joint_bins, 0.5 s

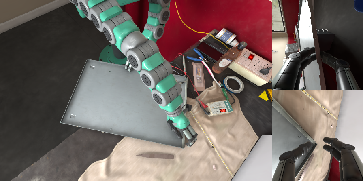R joints 15 30 -13 1 -5 12 -2, 1046 -126 807, 73 10 -67, 64 23 73, 30, tips 0 -25 145, 12 23 146, -12 23 146. L joints -8 16 -20 31 147 25 -157, 608 -173 769, 37 -80 -46, -20 42 -89, 1, tips 0 10 145, 12 -7 146, -12 -7 146. Camera 978 -338 1395, -34 20 -92, 46 89 2

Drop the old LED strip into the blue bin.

126 129 129 127 126 129 128 61 128 128 128 128 128 128 128 128 128 128 128 128 128 128 128 128 0 128 128 128 128 128 128 128 128 128
